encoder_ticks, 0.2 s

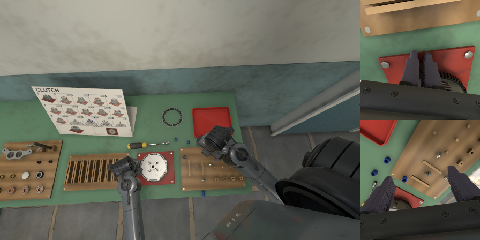R joints -35 4 -6 135 -2 -100 -90, 230 -221 932, 0 0 -100, -99 -15 0, 94. L joints -1 -1 -23 84 9 -83 -131, 392 97 782, 0 0 -100, 57 -82 1, 12. Torso joints 560. Base. Head -39 69. Camera 203 -35 1667, 28 -23 -93, -64 -77 0
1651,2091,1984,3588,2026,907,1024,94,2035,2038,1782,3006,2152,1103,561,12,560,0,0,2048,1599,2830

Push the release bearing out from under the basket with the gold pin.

1650,2092,1984,3588,2026,907,1025,94,2025,2039,1779,3016,2179,1103,596,0,560,0,0,2048,1599,2830
